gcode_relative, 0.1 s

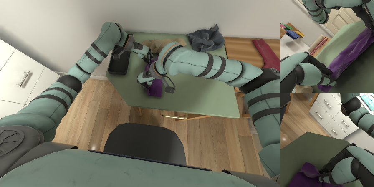R 391 21 792, -1 -11 -99, 3 99 -11, 0, tips 11 32 106, 17 40 105, 3 39 106. L 531 26 793, -2 -34 -94, 4 94 -34, 0, tips 14 -35 106, 19 -45 106, 3 -39 105. Base. Camera 208 10 1203, 33 8 -94, 13 -99 -4

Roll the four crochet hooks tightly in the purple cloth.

T1 G91 G1 X0.0 Y0.5 Z-0.1
